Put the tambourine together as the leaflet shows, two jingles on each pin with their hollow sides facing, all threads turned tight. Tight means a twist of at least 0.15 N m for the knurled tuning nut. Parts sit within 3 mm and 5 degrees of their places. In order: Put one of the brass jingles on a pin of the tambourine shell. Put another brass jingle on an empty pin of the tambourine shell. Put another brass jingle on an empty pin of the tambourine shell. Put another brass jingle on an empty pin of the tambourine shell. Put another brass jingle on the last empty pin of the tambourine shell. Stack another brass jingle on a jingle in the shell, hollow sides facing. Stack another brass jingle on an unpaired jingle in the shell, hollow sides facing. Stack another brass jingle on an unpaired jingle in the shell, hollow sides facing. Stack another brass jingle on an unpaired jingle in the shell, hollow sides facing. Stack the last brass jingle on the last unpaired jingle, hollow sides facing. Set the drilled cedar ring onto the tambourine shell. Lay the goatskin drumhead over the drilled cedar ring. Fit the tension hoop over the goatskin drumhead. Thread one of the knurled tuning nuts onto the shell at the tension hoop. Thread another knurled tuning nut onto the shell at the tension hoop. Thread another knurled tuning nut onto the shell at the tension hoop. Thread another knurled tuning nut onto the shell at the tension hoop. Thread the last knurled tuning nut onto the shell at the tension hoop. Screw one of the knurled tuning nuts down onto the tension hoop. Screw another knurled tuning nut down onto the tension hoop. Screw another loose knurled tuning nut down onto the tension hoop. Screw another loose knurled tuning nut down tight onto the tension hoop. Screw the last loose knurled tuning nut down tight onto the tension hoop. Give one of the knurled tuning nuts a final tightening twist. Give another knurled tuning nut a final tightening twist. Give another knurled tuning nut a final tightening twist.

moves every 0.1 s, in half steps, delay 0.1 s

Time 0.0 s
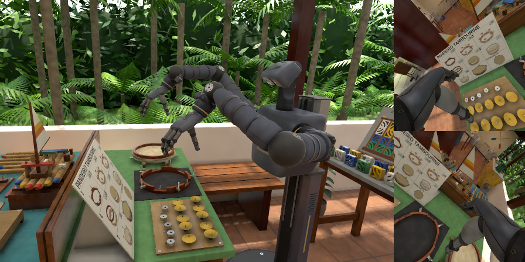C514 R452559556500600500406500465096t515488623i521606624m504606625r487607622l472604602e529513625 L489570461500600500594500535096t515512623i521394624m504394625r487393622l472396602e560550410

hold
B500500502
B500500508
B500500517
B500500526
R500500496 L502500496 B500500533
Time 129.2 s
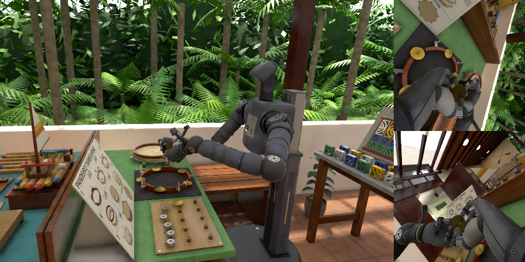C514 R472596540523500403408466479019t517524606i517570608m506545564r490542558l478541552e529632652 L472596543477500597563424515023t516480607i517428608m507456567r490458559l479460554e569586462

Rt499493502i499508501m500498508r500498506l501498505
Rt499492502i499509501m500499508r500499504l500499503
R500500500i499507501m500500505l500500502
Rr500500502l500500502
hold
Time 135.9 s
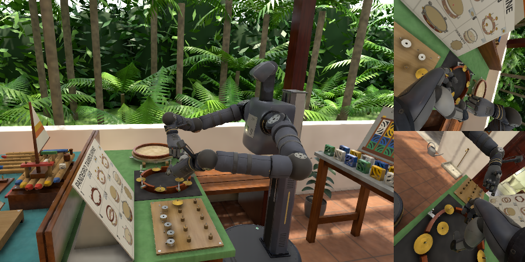C514 R482617550501600497539497408030t516516607i516578607m506543574r490540566l479539560e501592640 L481595501477500597563424515033t515486608i516420609m507456574r490460566l479461560e589581457

R502566500
R500562500
R500548502
R502532500
R502516500
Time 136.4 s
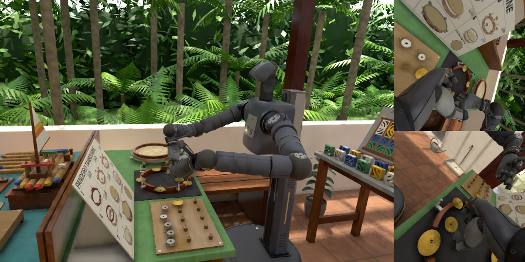C514 R482633550501600498539497408030t516516607i516578607m506543574r490540566l479539560e504599641 L481595501477500597563424515033t515486608i516420609m507456574r490460566l479461560e589581457

R500506500
hold
hold
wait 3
R502510498
R504522496
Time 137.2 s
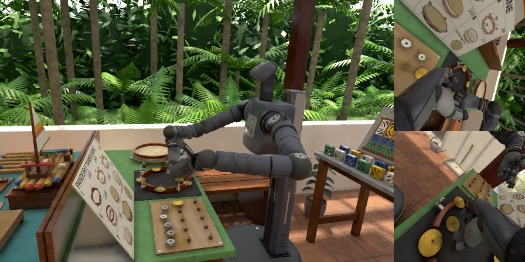C514 R483634549501600497539497408030t516516607i516578607m506543574r490540566l479539560e504600641 L481595501477500597563424515033t515486608i516420609m507456574r490460566l479461560e589581457

R504528496
R504528498
R504524500
R502518500
R500510500
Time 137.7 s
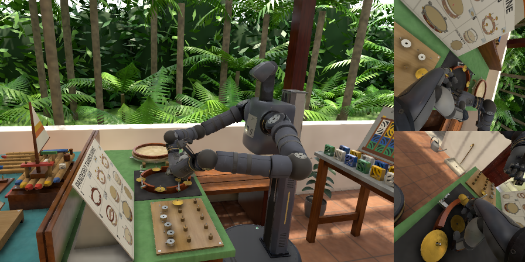C514 R484641549501600497539497408030t516516607i516578607m506543574r490540566l479539560e506603640 L481595501477500597563424515033t515486608i516420609m507456574r490460566l479461560e589581457

R500504500
R500502500
hold
hold
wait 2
Rt501508499i501492500
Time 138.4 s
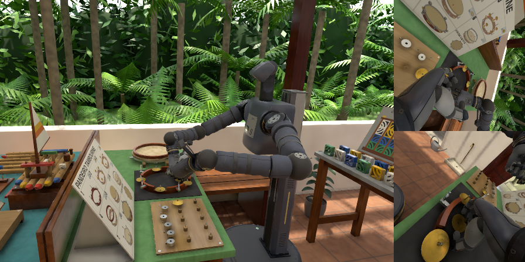C514 R483643549501600497539497408030t516516607i516578607m506543574r490540566l479539560e506604640 L481595501477500597563424515033t515486608i516420609m507456574r490460566l479461560e589581457

Rt501511499i501488500
Rt501511499i501488500
Rt500501500i500499499
Rt500502498i501497497m500500498r500501498l500501498
Ri501496497m500500497r500500497l501500497
